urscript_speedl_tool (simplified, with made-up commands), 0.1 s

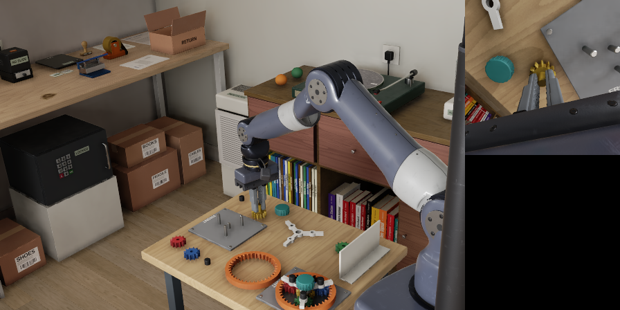R 15 839 1445, 0 100 -1, -85 0 -53, 12. Base. Camera 1670, -3 43 90, 100 7 0

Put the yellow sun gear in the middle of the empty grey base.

speedl(in_tool([-0.002, -0.001, -0.109, 0.00, 0.00, 0.00]), a=5)
rq_move(254)
set_base([0.000, 0.000, 0.00])
